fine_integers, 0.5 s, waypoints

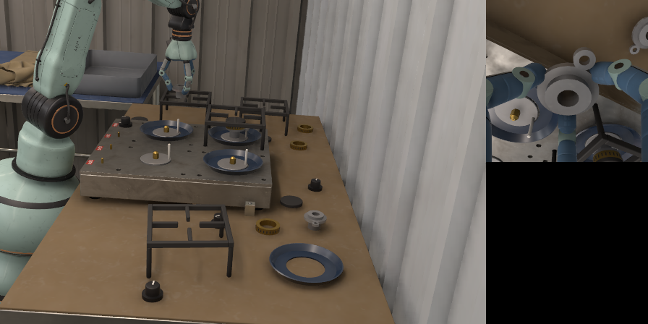R 261 304 182, 0 1 -100, 100 1 0, 45, tips 0 -29 146, 26 15 146, -28 16 146. Base. Camera 450 -1466 659, 1 93 -37, 100 2 7
26142,30371,18226,-22090,-22215,-80,4502,0,-2873,14617,2628,1511,14599,-2803,1644,14621,0,0,0

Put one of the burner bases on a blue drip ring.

25204,22386,18436,-29801,-9689,151,3006,0,-1615,14139,928,711,13999,-1115,640,13929,21,4,1
